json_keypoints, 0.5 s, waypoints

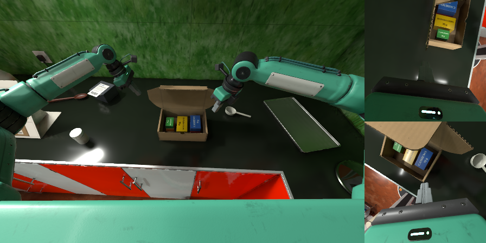R 538 -146 215, 6 24 -97, 61 -78 -15, 0. L 672 218 193, -1 -42 -91, -100 3 0, 0. Base. Head 0 52. Camera 131 0 650, 61 0 -79, -1 -100 0
{"right": {"points": [531.5, -174.7, 331.3, 532.3, -138.6, 216.4, 544.5, -154.2, 213.3]}, "left": {"points": [673.3, 267.6, 301.9, 662.3, 218.1, 192.7, 682.3, 217.5, 192.8]}, "base": [0.0, 0.0, 0.000], "head": [-0.005, 0.905]}

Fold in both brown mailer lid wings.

{"right": {"points": [617.4, -265.7, 310.9, 608.8, -215.9, 201.4, 632.8, -220.7, 200.1]}, "left": {"points": [674.1, 257.0, 302.0, 663.6, 207.5, 192.8, 683.6, 207.3, 192.8]}, "base": [-0.1, 0.1, 0.001]}
